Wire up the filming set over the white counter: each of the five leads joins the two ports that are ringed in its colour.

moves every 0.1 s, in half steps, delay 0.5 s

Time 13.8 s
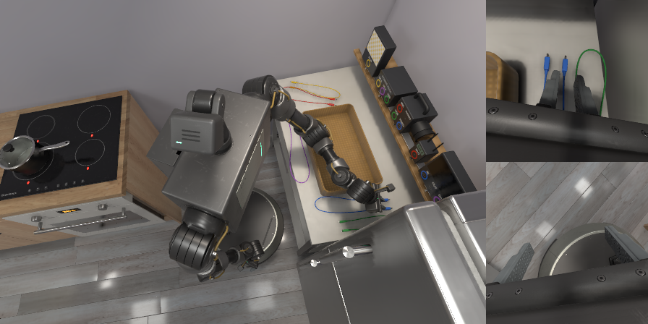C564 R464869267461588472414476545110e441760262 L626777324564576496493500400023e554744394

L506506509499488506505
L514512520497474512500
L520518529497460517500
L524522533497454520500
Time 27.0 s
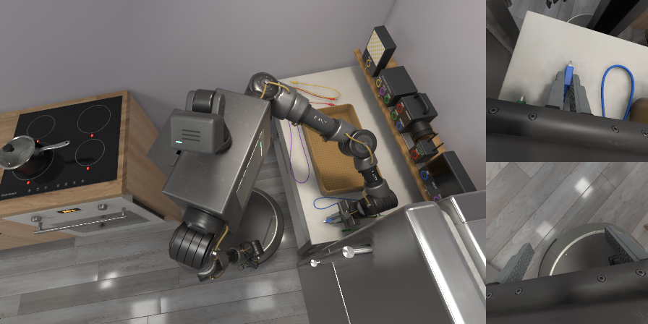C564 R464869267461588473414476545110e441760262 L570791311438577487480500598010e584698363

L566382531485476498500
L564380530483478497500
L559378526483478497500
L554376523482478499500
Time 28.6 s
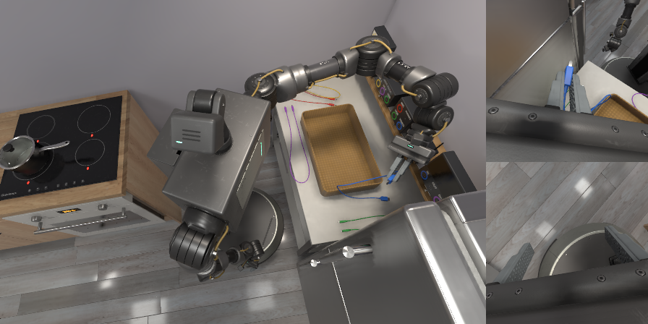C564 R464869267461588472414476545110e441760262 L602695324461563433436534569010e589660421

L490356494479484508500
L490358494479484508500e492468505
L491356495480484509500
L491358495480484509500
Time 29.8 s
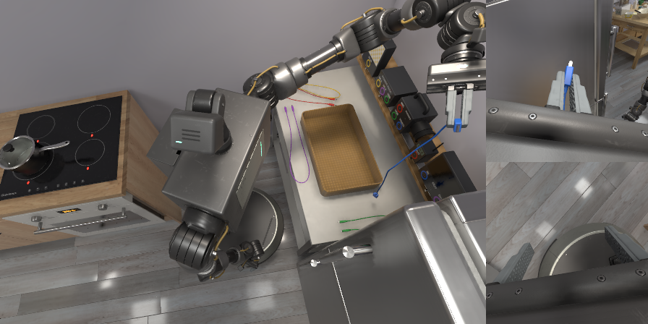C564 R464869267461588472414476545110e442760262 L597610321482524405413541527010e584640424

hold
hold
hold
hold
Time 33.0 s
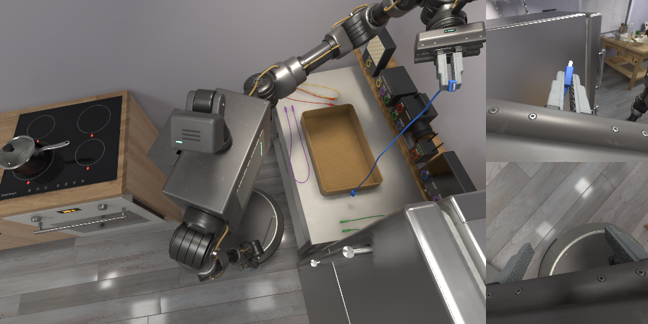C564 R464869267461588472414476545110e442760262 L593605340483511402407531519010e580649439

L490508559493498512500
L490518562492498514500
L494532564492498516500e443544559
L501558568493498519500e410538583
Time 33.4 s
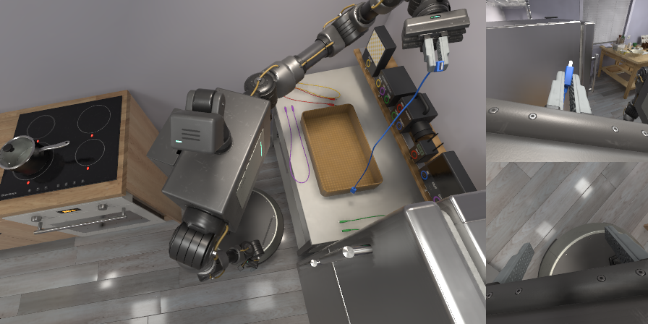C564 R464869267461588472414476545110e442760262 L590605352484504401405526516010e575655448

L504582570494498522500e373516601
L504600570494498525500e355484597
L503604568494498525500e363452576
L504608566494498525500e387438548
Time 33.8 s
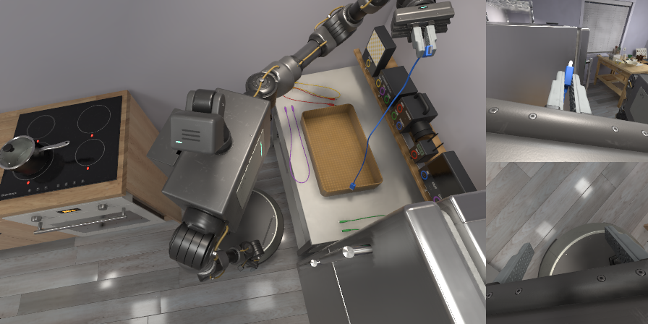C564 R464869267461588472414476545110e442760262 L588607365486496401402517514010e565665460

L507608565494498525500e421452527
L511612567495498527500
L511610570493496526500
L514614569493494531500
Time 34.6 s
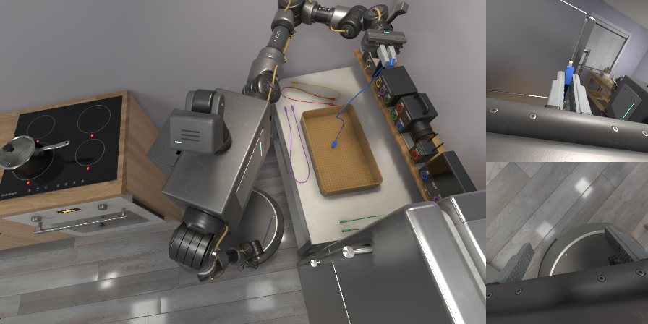C564 R464869267461588473414476545110e442760262 L590645392493486401402484509010e527655482

L525594532489478564500
L528598527488476563500
L533604522488474563500
L542614516487472560500
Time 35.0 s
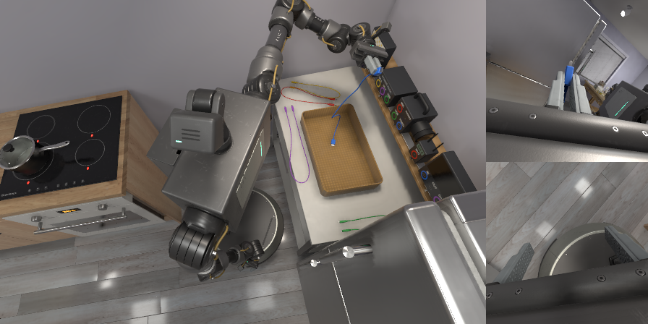C564 R464869267461588472414476545110e442760262 L592664403502480402407462506010e526657482

L549624511487470555500
L553628504489468549500
L557630499491466546500
L556630497492464544500
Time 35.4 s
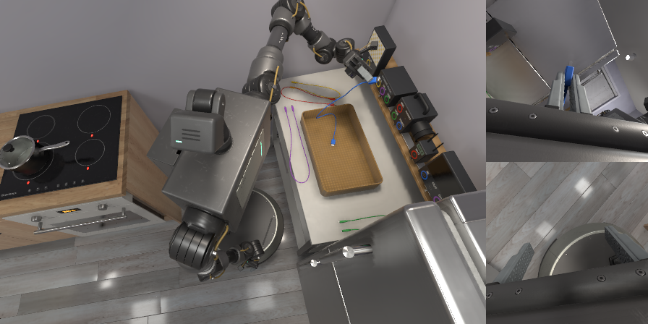C564 R464869267461588472414476545110e442760262 L597683410525478406431428499010e526659482

L555628494493464542500
L548614494493468538500
L540592496496476530500
L524554498497484520500
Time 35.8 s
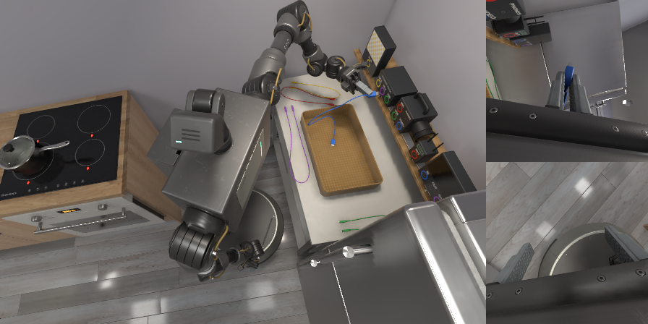C564 R464869267461588472414476545110e442760262 L608709413553485416467406496010e534671480

L510524499
hold
hold
hold
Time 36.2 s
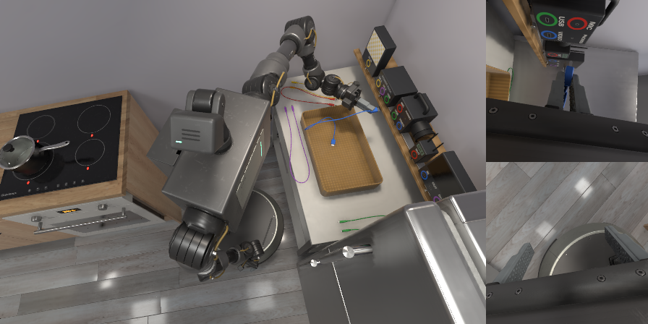C564 R464869267461588472414476545110e442760262 L618733412572498431494400497010e541682476

hold
hold
B500500508
B500500524
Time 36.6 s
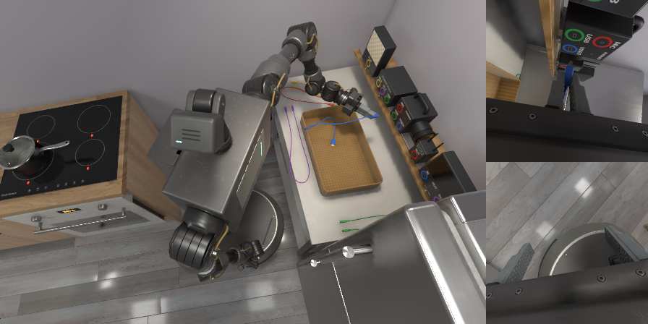C564 R464869267461588472414476545110e442760262 L620738412575502434501400498010e541683475

L498500503 B500500542
B500500555
R502500501 L497500505 B500500561
B500500561
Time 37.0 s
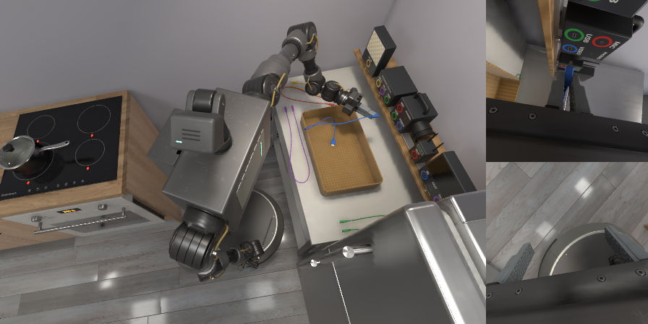C564 R464869267461588472414476545110e442760262 L620738412575502434501400498010e541683475

B500500551
R498500499 B500500534
B500500517
L503500495
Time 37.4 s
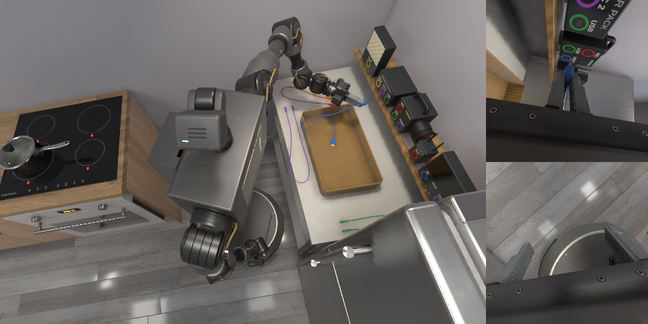C564 R475869269466588467408476531110e454760260 L606738436584502447501400498010e519683486

R498500499
hold
L500498500
hold
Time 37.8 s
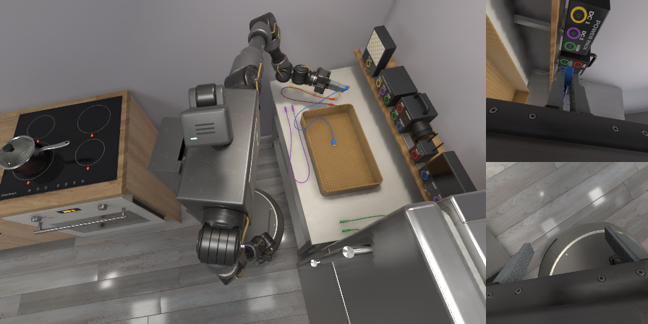C564 R483869271470588463405476521110e462760260 L594738452590502456501400498010e503683491

hold
hold
L507486469499500495500
L512472437496502491500
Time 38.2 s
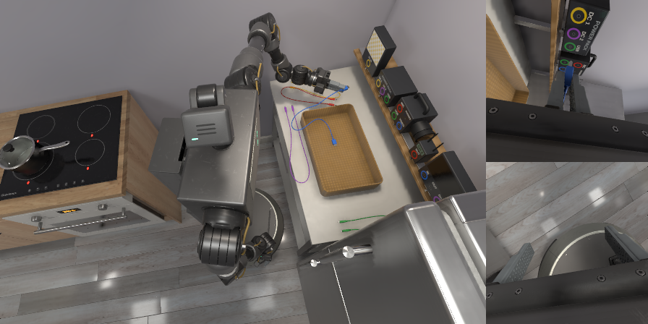C564 R483869271469588463405476521110e462760260 L595738451590502456501400498010e503683492

L519460406495502485500
L523456397493502484500
L525452386494504482500
L525450386493504481500
L522450387493504481500
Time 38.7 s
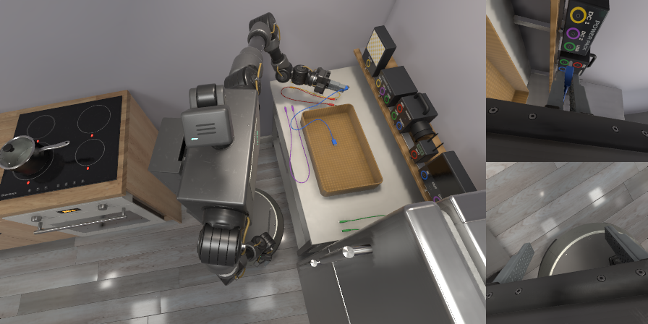C564 R482869271469588463405476521110e462760260 L595737450590501456500400498010e503683492

L522452387494502482500e555550463
L524452388494502482500e561548457
L525450386494504482500
L524452388494504482500
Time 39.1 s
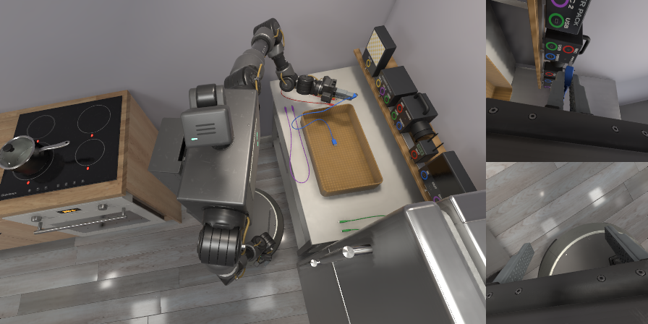C564 R483869271469588463405476521110e462760260 L600728428588488455488401503010e510692488

L522452387493504481500
L521452389493502481500
L522452387493502481500e568548422
L522450387494502482500e570540416
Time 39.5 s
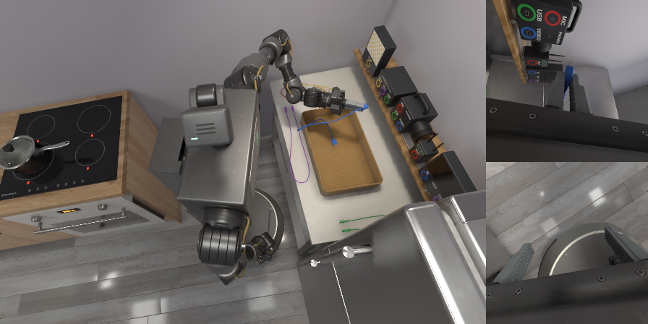C564 R482869271469588463405476521110e462760260 L604719408586477454478403507010e518699482

L523450390494504482500e566534414
L522446391493504481500e562532409
L519440395492504483500e559524407
L517432398492504483500e556514408
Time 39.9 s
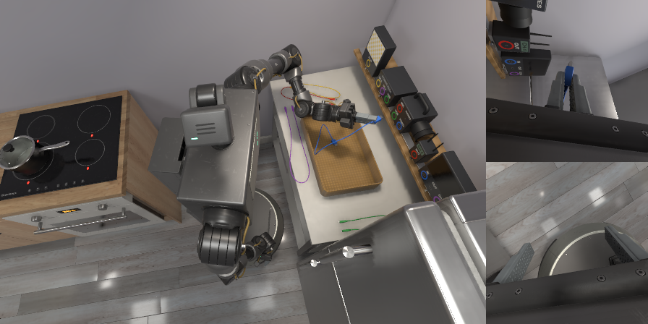C564 R483869271470588463405476521110e462760260 L609709384581463454465407512010e533713466

L516424404490504482500e552504410
L515416413489506484500e550496413
L513404421486506484500e550486418
L509396435486506484500e546476428
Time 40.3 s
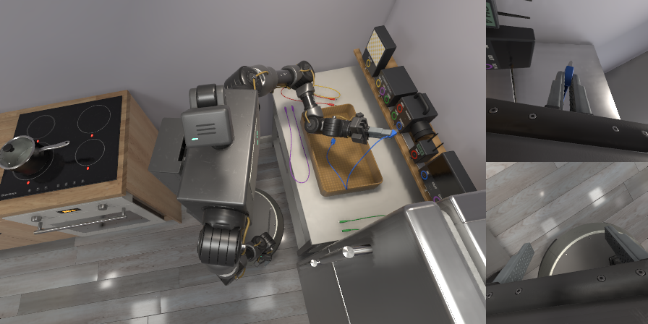C564 R483869271469588463405476521110e462760260 L614699362574451454454413517010e546719448

L507388446483508485500e544468435
L505382461482508487500e540462445
L502378471482508487500e539456451
L499376483481508489500e535454462
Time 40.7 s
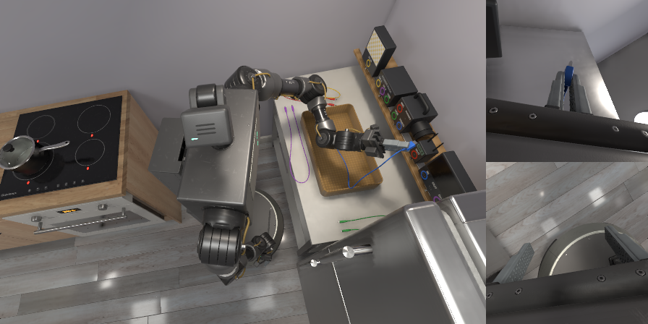C564 R483869271469588463405476521110e462760260 L617683344567440456445420525010e556718431

L496384491483508490500e530454469
L498422496490506494500
L498466499
hold
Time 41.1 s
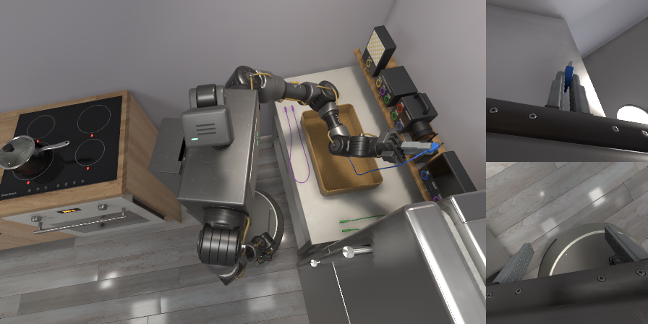C564 R483869271469588463405476521110e462760260 L618664335559430460440428535010e563713422

hold
hold
hold
hold
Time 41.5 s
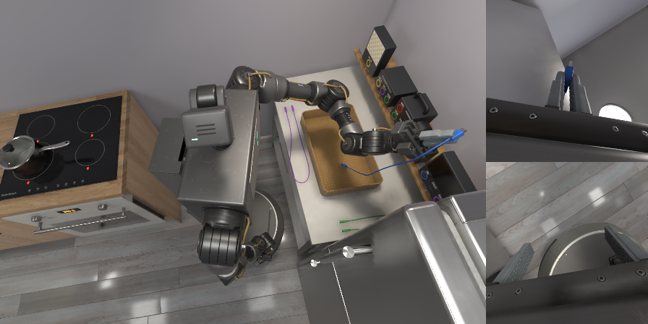C564 R483869271469588463405476521110e462760260 L618643332553423465437437545010e569705416

L498454503492504498500
L495406511484508495500e519458488
L495378523483510494500e523440497
L496392537487512499500e516442519
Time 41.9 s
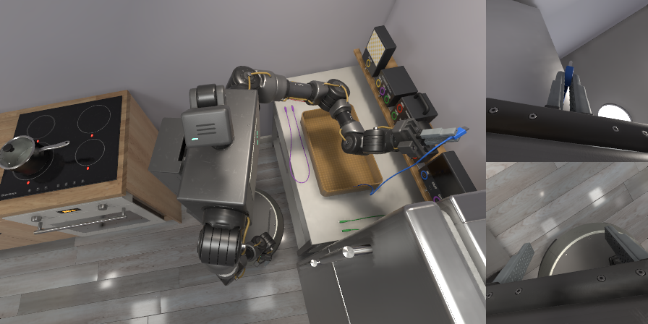C564 R483869271469588463405476521110e462760260 L618642332552423464437437545010e569705416

L498444564494512506500e499464563
L501504587503510514500e479488604
L504560589513506517500e461508622
L505588580517504518500e450516617
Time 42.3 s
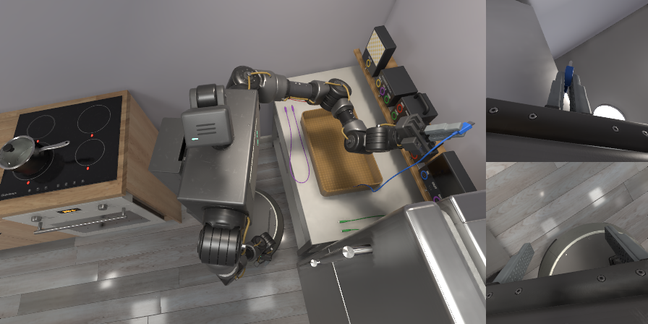C564 R483869271469588463405476521110e462760260 L618631333550419468437441551010e572698414

L504602566517504518500e446518605
L506608560519502519500e441518597
L505608557520500517500e442512589
L506608560520500517500e440506583
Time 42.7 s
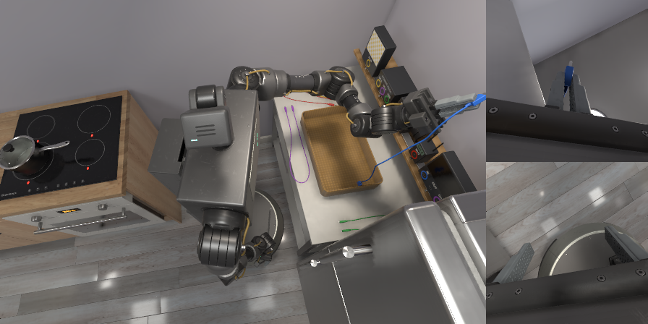C564 R483869271470588463405476521110e462760260 L617622343550420467443440557010e571694425

L505608561518502516500e439502578
L505608561518502516500e439498570
L506610560520502517500e440494564
L506610560520500517500e442494556
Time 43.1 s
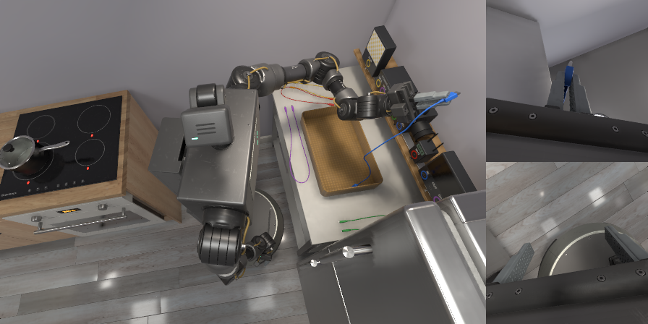C564 R483869271469588463405476521110e462760260 L618641358559432457453428550010e560697447

L505610561520500517500e447494549
L503610560520502517500e450492544
L505610561519502519500e454492537
L503610560519502519500e457492532
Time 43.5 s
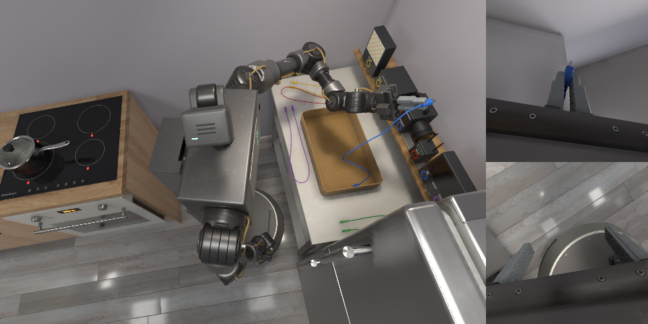C564 R482869271469588463405476521110e462760260 L619665372566446447463416539010e545697465

L503610560520500517500e463492527
L504612563520500517500e468494522
L504610563518500516500e476496516
L504612563519500519500
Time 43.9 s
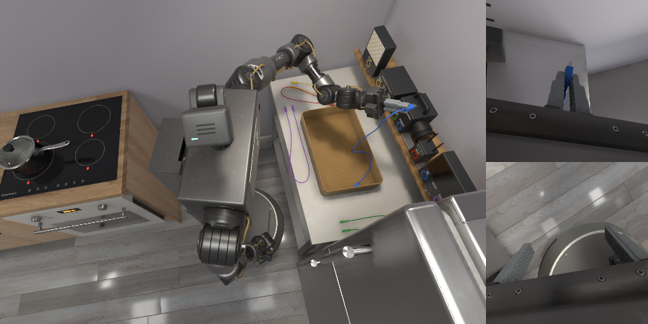C564 R483869271469588463405476521110e462760260 L620686383571462441473408528010e535696474

L502610562520502517500
L502608562520502517500
L502594555517500515500
L502576543513500513500
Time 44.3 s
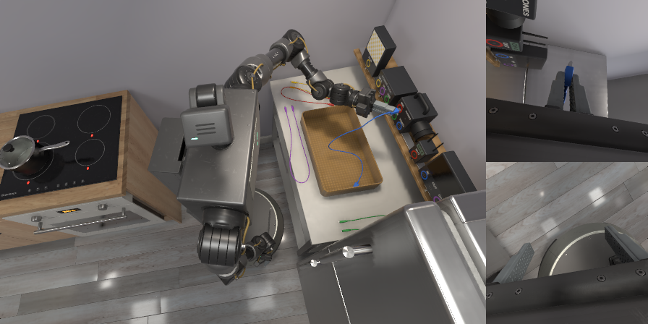C564 R483869271470588463405476521110e462760260 L621705394574476437483403517010e530695478

L502544524508500507500
L500518507
hold
hold
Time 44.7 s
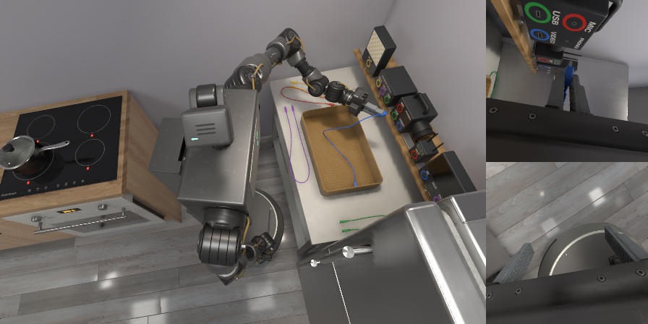C564 R483869271470588463405476521110e462760260 L621727406575493434494400504010e526695480

L500498500
hold
hold
hold
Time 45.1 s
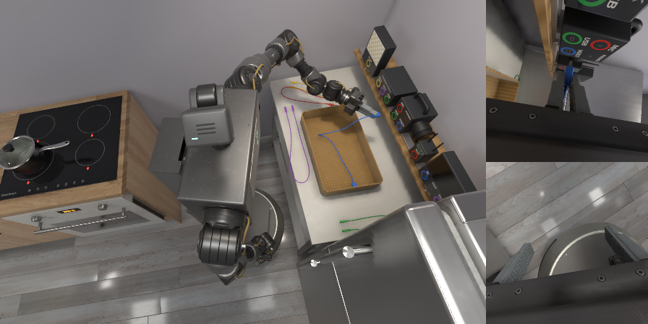C564 R483869271469588463405476521110e462760260 L622738412575501434500400498010e525697480

L500498500
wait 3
L515500479
L531500456
L546500436e550516465
L549502434
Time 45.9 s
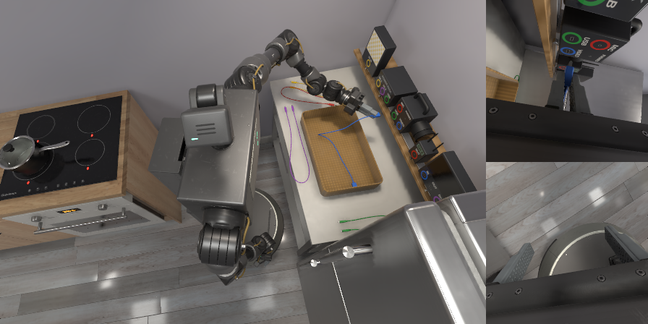C564 R483869271469588463405476521110e462760260 L622737412575501434500400498010e525697480

L545502441
L538502460
L530500481
L524500496
L518500501
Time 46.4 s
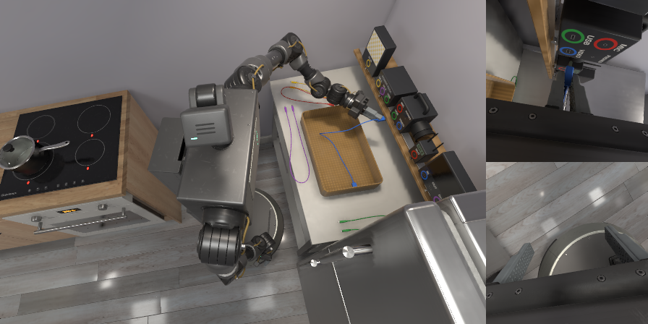C564 R483869271470588463405476521110e462760260 L627737406575501434500400498010e530699476

L515500502
L518498501
L523498505
L529498506500498500500
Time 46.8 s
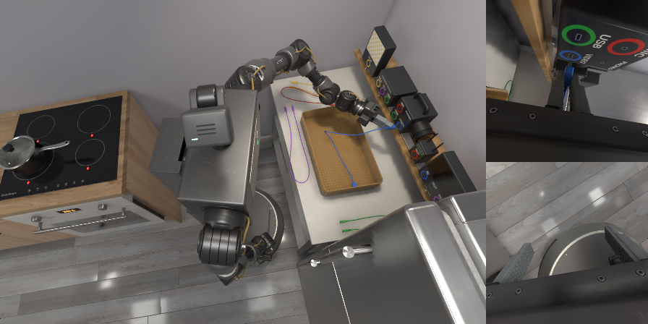C564 R483869271469588463405476521110e462760260 L635738397575501434500400498010e537702470

L535498507
L534498506501500503500
L526498507500502504500
L527498505501494503500e503504495
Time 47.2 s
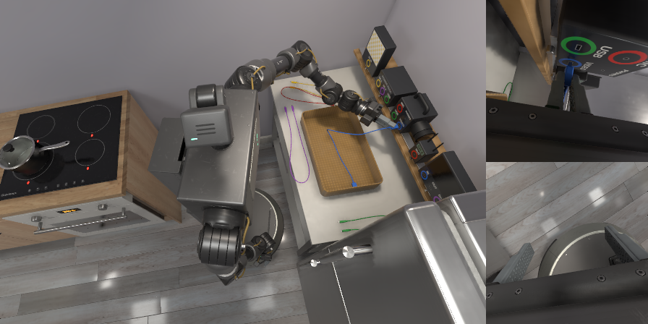C564 R482869271470588463405476521110e462760260 L637738397575501433500400498010e539702468

L527498505499486502500
L527498505500488496500
L525500506502496489500
L517498503501500494500
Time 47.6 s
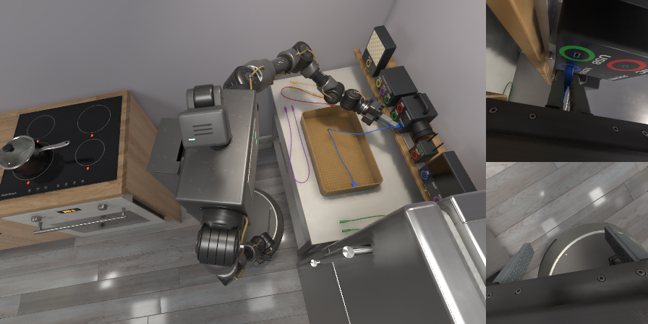C564 R482869271470588463405476521110e462760260 L639738398573503432502400498010e540702467

L508498502500498500500
L506498501
hold
hold
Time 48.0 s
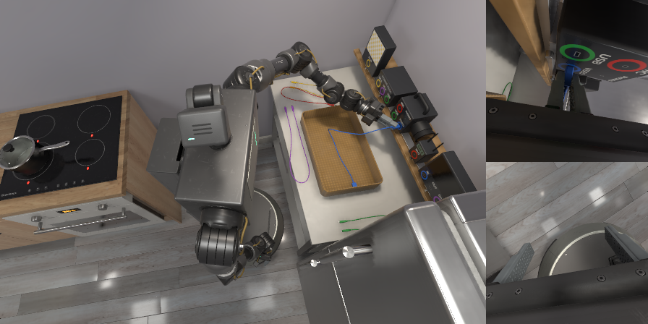C564 R482869271470588463405476521110e462760260 L639738398575502434501400498010e539704467

L503498499
L498498499
hold
hold
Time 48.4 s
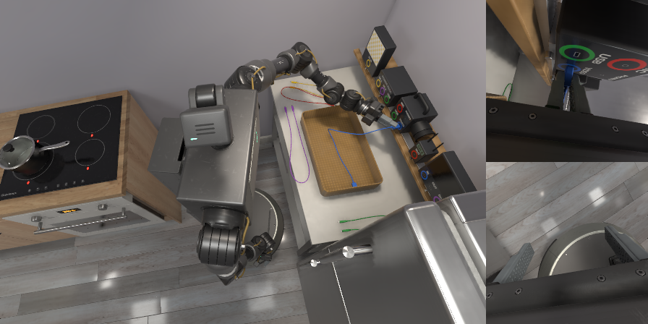C564 R483869271470588463405476521110e462760260 L639738397575502433500400498010e539704468

hold
L498498499500500500513
L500498500
hold
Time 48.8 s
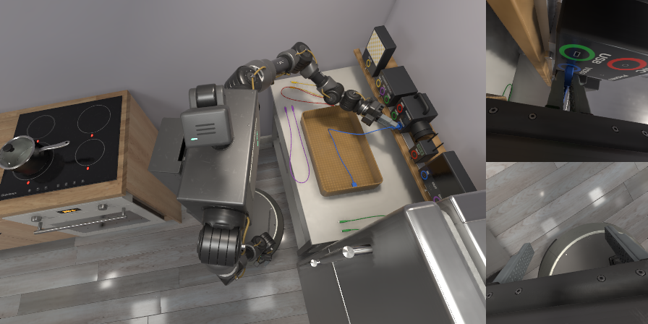C564 R483869271469588463405476521110e462760260 L639738397575502434500400498010e538704468

L498500503
L483500513
L461500526
L436498532
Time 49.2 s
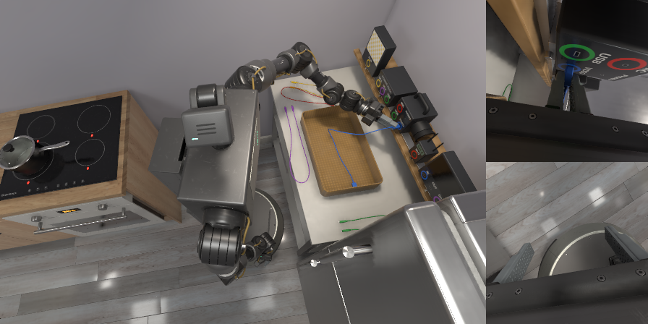C564 R483869271469588463405476521110e462760260 L639738397575502434500400498015e538704468

L421498529
L420498524
L432500515e460480532
L455502508
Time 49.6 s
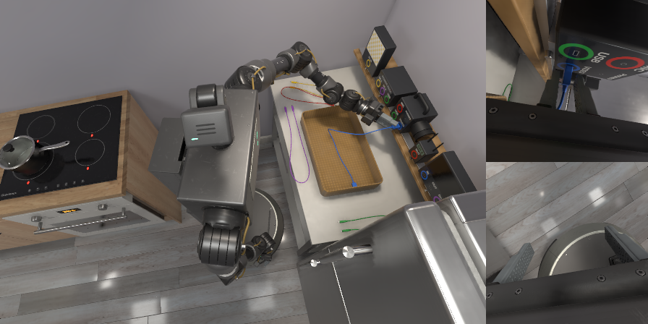C564 R483869271469588463405476521110e462760260 L638738398575502434500400498023e537703469

hold
hold
hold
hold
